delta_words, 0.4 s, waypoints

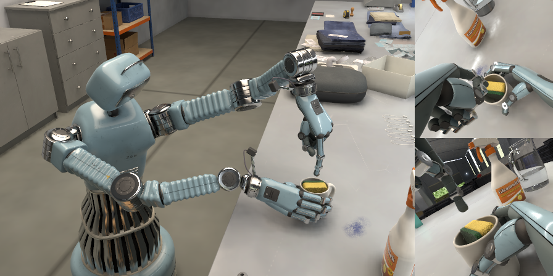R 291 678 916, 73 39 56, 63 -5 -77, 82, tips 15 37 127, 25 136 128, 6 136 127, -11 137 123, -28 135 106. L 259 555 964, -34 87 37, -59 -50 64, 0, tips 34 -119 86, 31 -165 129, 6 -63 69, -9 -58 63, -21 -57 57. Camera 735, -1 47 88, 100 2 0

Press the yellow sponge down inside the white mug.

R right 0 tipaway 0 close 15t500505501i500495500m500498500r500498501l500500500 L up 15 tipaway 0t500501500i501498499m500500500r500500500l501500500
